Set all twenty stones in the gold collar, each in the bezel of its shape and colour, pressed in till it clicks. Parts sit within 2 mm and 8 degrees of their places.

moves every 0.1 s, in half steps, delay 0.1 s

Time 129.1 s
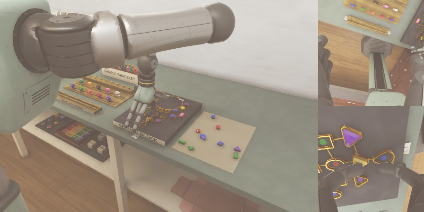C532 R485640442494599491445490417021t500480628i523603629m500519631r477596635e536538401 L408525505500600500594499466126t500576645i523426647m500426647r477426647e360464446

R500522500
R500522498t500498503r500504497
Rt500496505r500504496
Rr500504496
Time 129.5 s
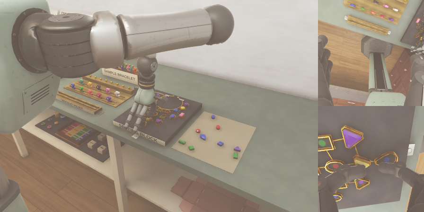C532 R485641443495600492445491417017t500484624i523603629m500519631r477599632e535538401 L408525505501600500594499466126t500576645i523426647m500426647r477426647e360464446

R498514494496498502500t500493508
hold
Rt500491510
R498504494t500494507m500499500
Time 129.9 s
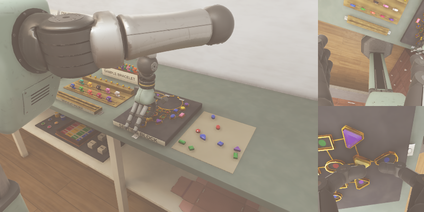C532 R485641443494600492446490416017t500484624i523603629m500519631r477599633e535538401 L408525504501600500594499466126t500576645i523426647m500426647r477426647e360465446

R499488492t500497504i500498502m500496498r500503497
R511480487498504500500t500501501i500495504m500491496r500500499
R525480478500512500500t500499501i500501500m500499500r500504496e514486467
R540484463500520500500m500502501r500504496e521490447
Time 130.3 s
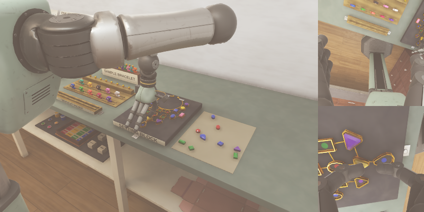C532 R488638440494599491443489419013t500482628i523600631m500513628r477597634e537536396 L408525505500600500594499466126t500576645i523426647m500426647r477426647e360465446

R555492450500526498500t500499501i500503498r500508493e529496426
R564498442500530498500
R568502442502532498500m500501501r500504496
R568506442502532498500
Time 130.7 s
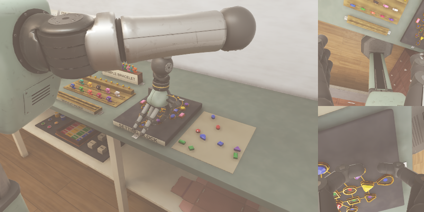C532 R501637429493600494426491433018t500481629i523603629m500517630r477603629e543537377 L408525504500600500594499466126t500576645i523426647m500426647r477426647e360464446

R570508439502532496500
R566508442500532496500
R566510442500532498500
R561514448502530498500r500501500
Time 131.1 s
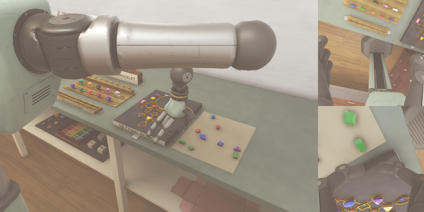C532 R517640416494600496412492453019t500481629i523603629m500517631r477602629e544540355 L408525505501600500594499466126t500576645i523426647m500426647r477426647e360465446

R551516455502528498500
R538518466502524498500
R521520481502518498500
R509516491500510498500
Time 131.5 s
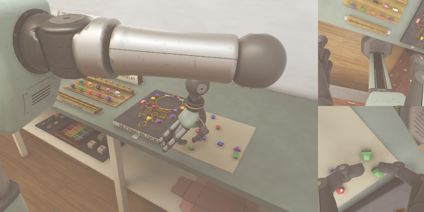C532 R526644409494600499405494470019t500481629i523603629m500517631r477603629e542541344 L408525504500600500594500466126t500576645i523426647m500426647r477426647e360465446

hold
R498500500500502500500
hold
hold
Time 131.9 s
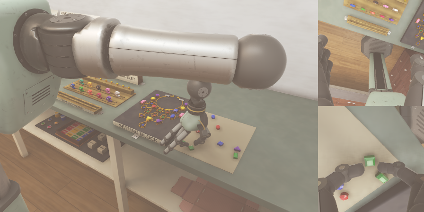C532 R527645409494600498404494472019t500481629i523603629m500517631r477603629e542541345 L408525505500600500594499466126t500576645i523426647m500426647r477426647e360465446

R498502498
R498506500
R498508500
R498508498
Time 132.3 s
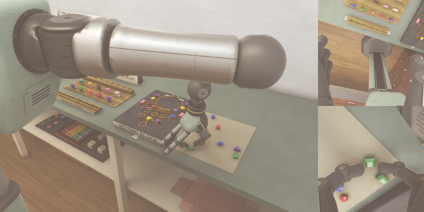C532 R527646409494600498404494472019t500481629i523603629m500517631r477603629e543541345 L408525505500600500594500466126t500576645i523426647m500426647r477426647e360465446

R498506498
hold
R498500500
hold
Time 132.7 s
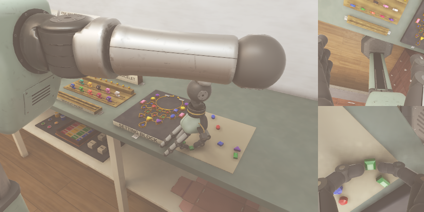C532 R527648409494600498404494472019t500481629i523603629m500517631r477603629e543542346 L408525505500600500594500466126t500576645i523426647m500426647r477426647e360465446

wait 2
Rt500503500m500496500
Rt500505500m500495500
R498496498m500495500
Rm500496500
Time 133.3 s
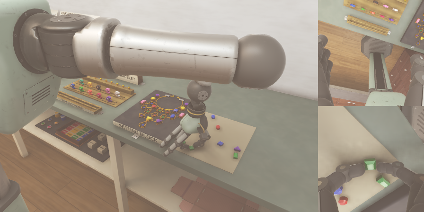C532 R527648409494600498404494472013t500484629i523603629m500514631r477603629e543542346 L408525505500600500594500466126t500576645i523426647m500426647r477426647e360465446

R498498498t500499500m500499499
Rt500500499i500498501m500496498r500498502
R498494498i500496504r500495504
R498486498t500502499i500495505r500494505
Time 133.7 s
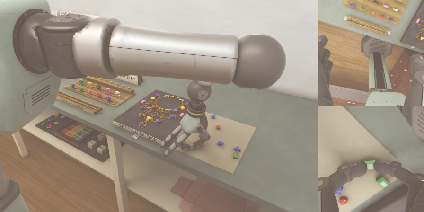C532 R527647409494600498404494472011t500484629i523601631m500512630r477601630e543542345 L408525505500600500594500466126t500576645i523426647m500426647r477426647e360465446

R496472502500498500500i500494505r500495504
R492456506500492500500r500494505
R483446523500484500500i500497502r500494504
R471444548500476500500r500496503
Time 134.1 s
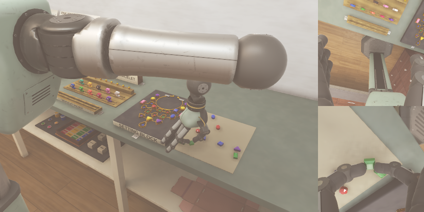C532 R525639411494600498406494466011t500484629i523592638m500512630r477594636e543541345 L408525504500600500594500466126t500576645i523426647m500426647r477426647e360465446

R460454569500474500500e511478581 Le506502504
R455470581500472500500r500498501e508474600
R453482585500472500500
R451492583500472500500
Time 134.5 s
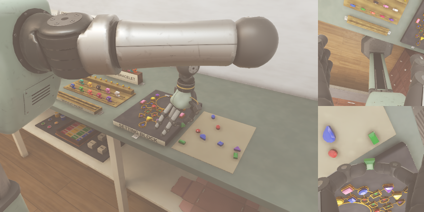C532 R517632428495600497415494447011t500484629i523591639m500512630r477591638e544536365 L408525505500600500594500466126t500576645i523426647m500426647r477426647e360465446

R451496585500472500500i500504497r500498501
R453500583500474500500
R451502585502474500500
R451506583502472500500e464492600
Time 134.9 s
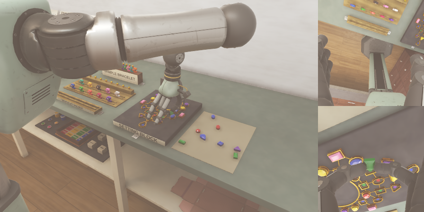C532 R506632447495600496428494431011t500484629i523591638m500512630r477589639e540534388 L408525505500600500594500466126t500576645i523426647m500426647r477426647e360464446

R455512577500472500500 Le508502501
R464518566502474500500
R475522544502478500500
R485524521500484498500
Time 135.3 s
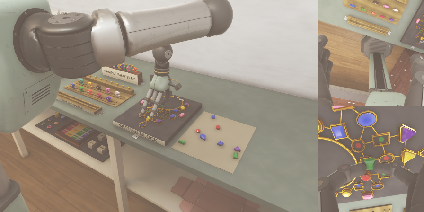C532 R498637461496600495443493418011t500484629i523591638m500512630r477589639e533534405 L408525505500600500594499466126t500576645i523426647m500426647r477426647e360464446

R493516508500492498500
hold
hold
hold
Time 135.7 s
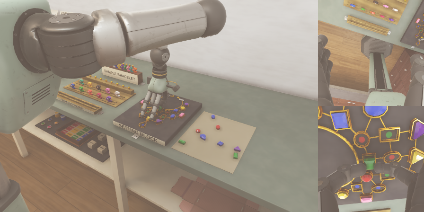C532 R498639463497600494446494416011t500484629i523591638m500512630r477589639e532535408 L408525505500600500594500466126t500576645i523426647m500426647r477426647e360464446

hold
R500500500502496500500
R500504502502494500500
R500506500
R498504498
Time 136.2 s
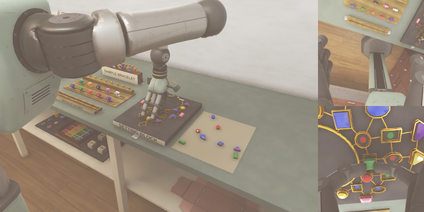C532 R498640463497600495448494415011t500484629i523591638m500512630r477589639e532536408 L408525505500600500594500466126t500576645i523426647m500426647r477426647e360464446

R498502498
R498502498
R498502498t500503498m500497499
hold
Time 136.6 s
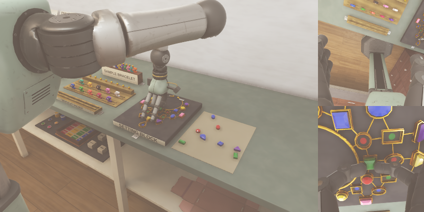C532 R498641463497600495448494415011t500484629i523591638m500512631r477589639e532536408 L408525505500600500594500466126t500576645i523426647m500426647r477426647e360464446

hold
Rt500502499m500495497
Rm500496498
Rt500501500i500501499m500499500
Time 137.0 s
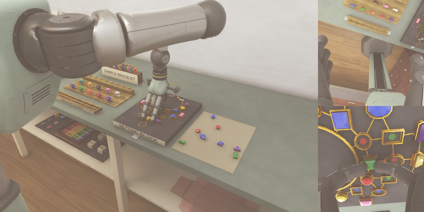C532 R498641463497600495448494415011t500484629i523591638m500513631r477589639e532536408 L408525505500600500594500466126t500576645i523426647m500426647r477426647e360464446

Rt500499500i500501500m500501500
hold
Rt500498500i500501499m500502500
Rt500497500i500505496m500504500r500506496
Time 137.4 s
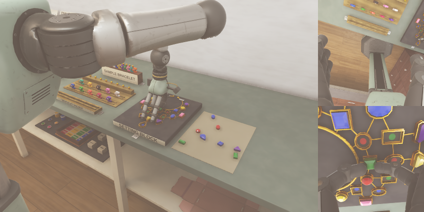C532 R498641463497600495448494415012t500484629i523591639m500513631r477589639e532536408 L408525505500600500594500466126t500576645i523426647m500426647r477426647e360464446

Rt500498500i500508494r500510493
Ri500509493r500510493
Ri500507494r500508494
Ri500504496r500505496
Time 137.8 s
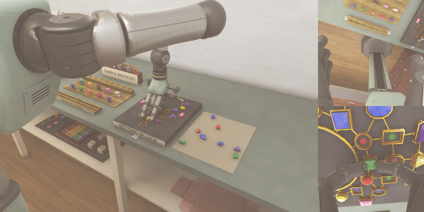C532 R498641463497600495448494415017t500482629i523598634m500516631r477597634e532536408 L408525505500600500594500466126t500576645i523426647m500426647r477426647e360464446

R498496498498500500500i500503497
R498492500496500502500r500502498
R496488498494500504500
R489488485494500504500r500501499
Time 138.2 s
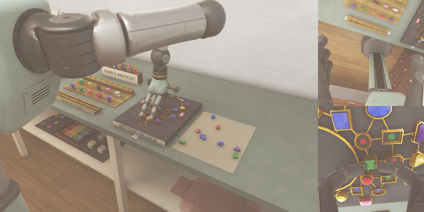C532 R498640463496600493448492415018t500482629i523602629m500517631r477601630e531536408 L408525505500600500594500466126t500576645i523426647m500426647r477426647e360464446

R484492473496500502500
R489504479
R496514492
R498520500
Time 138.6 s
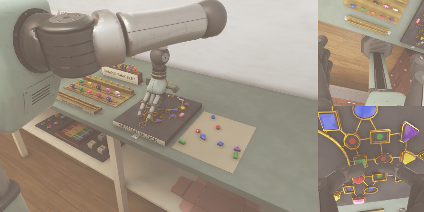C532 R496640459494599491449489415017t500482628i523602629m500517631r477602629e532536407 L408525504500600500594500466126t500576645i523426647m500426647r477426647e360464446

R500524500t500499502
R500520498t500497504
Rt500495506
Rt500494507
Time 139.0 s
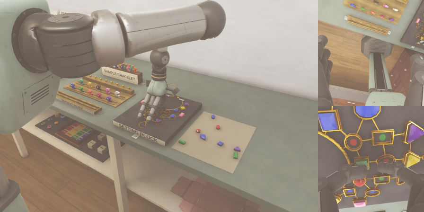C532 R496641460495600492448490415013t500486623i523602629m500517631r477602629e532537408 L408525504501600500594499466126t500576645i523426647m500426647r477426647e360464446

Rt500493509
R498512494t500494508m500499500
R499496492t500495505m500497498
R505482490t500496505m500499499
R519480481498508500500t500496504
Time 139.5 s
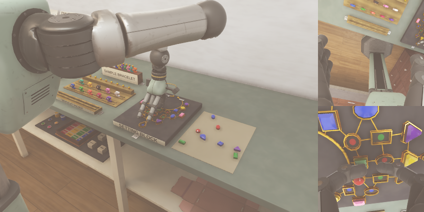C532 R497640459494599491449490415015t500483628i523602629m500515630r477602629e532536406 L408525505501600500594499466126t500576645i523426647m500426647r477426647e360465446

R530482468498516500500t500499502m500501501
R543490455500524500500t500500501
R555494446500532498500t500501499
R560498440500534498500
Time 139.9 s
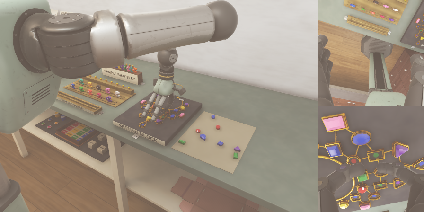C532 R506637451493599492434490425016t500482630i523602629m500516631r477602629e538536394 L408525505501600500594499466126t500576645i523426647m500426647r477426647e360464446

R562500440500534498500
R562502442500534498500
R562502442500534498500
R562502440500534498500
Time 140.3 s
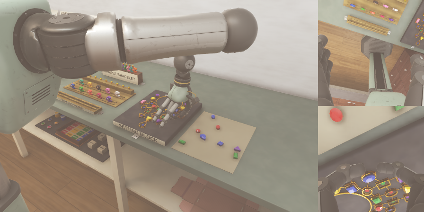C532 R521638438493600494417491445016t500483629i523602629m500516631r477602629e543537376 L408525505500600500594499466126t500576645i523426647m500426647r477426647e360464446

R560502440500534498500e506498432
R562504440500534498500
R560504442502534498500
R562504442502534498500
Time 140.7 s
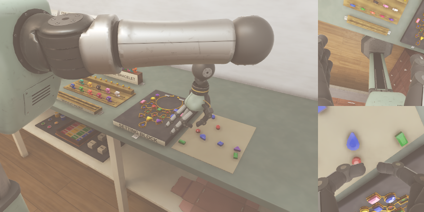C532 R533639427492600496407491466016t500483629i523602629m500516631r477602629e544538364 L408525505501600500594499466126t500576645i523426647m500426647r477426647e360465446

R562504442500534498500
R560506442500534498500
R562506440500534498500
R562508440500534498500
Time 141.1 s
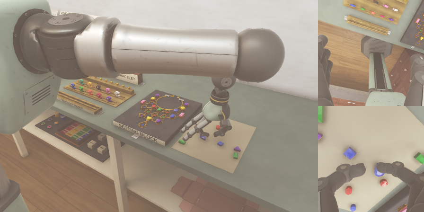C532 R549641412493600499400493494016t500483629i523602629m500516631r477602629e543540346 L408525505500600500594499466126t500576645i523426647m500426647r477426647e360465446

R560508442502534498500
R553508449502534498500
R543510457500530498500
R528512470500524498500
